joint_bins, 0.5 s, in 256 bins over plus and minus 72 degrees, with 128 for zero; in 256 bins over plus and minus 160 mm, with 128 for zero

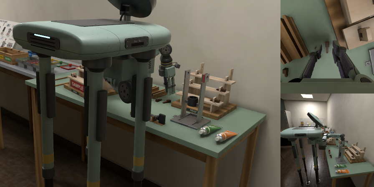R joints -78 99 73 123 79 88 -27, 642 83 75, 20 -8 -98, -35 -94 0, 33. Torso joints 616. Base. Camera -803 -829 594, 75 58 -31, 62 -78 6

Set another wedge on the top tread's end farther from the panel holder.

127 124 136 131 135 123 127 69 128 128 128 128
